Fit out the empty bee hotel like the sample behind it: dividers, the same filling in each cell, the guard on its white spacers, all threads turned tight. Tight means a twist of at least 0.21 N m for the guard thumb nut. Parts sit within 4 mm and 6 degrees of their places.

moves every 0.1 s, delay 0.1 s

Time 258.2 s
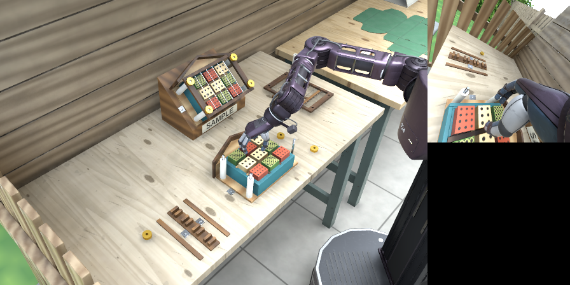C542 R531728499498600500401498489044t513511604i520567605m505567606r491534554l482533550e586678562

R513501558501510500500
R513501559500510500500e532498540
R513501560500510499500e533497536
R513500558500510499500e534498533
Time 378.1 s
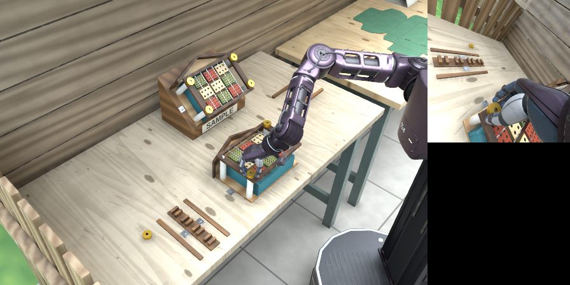C542 R528736478501600499403501526025t516520607i521558605m501558604r492534555l482533550e579669530

R501475496500492500500t498482497i499518500m502517501
R499477492500485500500t497488497i499511500m503511500
R497483485500481501500t497497499i499502500m503501500
R495489480500481501500t498502500e501495496
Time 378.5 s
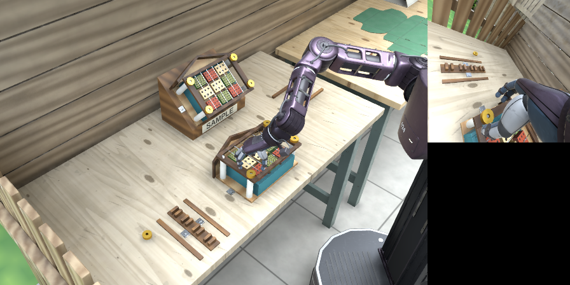C542 R528728477501600499401501516055t515506605i521573605m503573605r492534555l482533550e579664532

R494497476500481500500m501498500
R494504477500482500500
R496513483500488500500m501500500
R498517490t500501500
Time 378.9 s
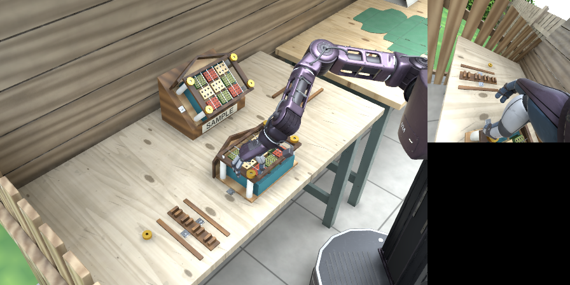C542 R525727467501600500401501488051t513507605i520571605m505571605r492534555l482533550e579665529

R500513495
hold
hold
hold
